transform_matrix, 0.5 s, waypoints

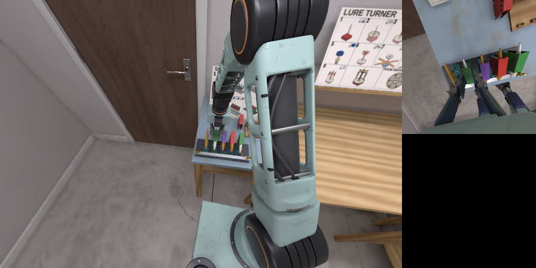R 447 158 108, -1 0 -100, 5 -100 0, 20. Base. Camera -9 149 741, 58 11 -81, 19 -98 0
matrix: 0.999 0.051 -0.005 0.447 0.051 -0.999 -0.001 0.158 -0.005 0.000 -1.000 0.108; gripper: 0.020
base: 0.000 0.000 0.000

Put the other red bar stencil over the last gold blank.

matrix: 0.999 0.051 0.000 0.448 0.051 -0.999 -0.001 0.159 0.000 0.001 -1.000 0.108; gripper: 0.035
